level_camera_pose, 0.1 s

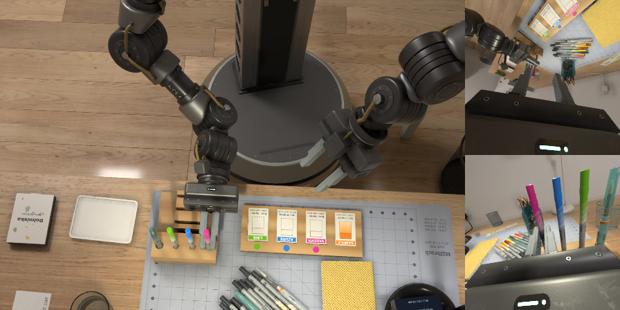R -56 1112 282, -6 0 -100, -100 0 6, 9. L 142 943 365, -51 82 -26, 45 0 -89, 44. Camera 1221, -1 92 39, 100 1 0
R486778320494500400400500506009 L536736341449582474545500411044

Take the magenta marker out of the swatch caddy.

R486776320494500400400500506000
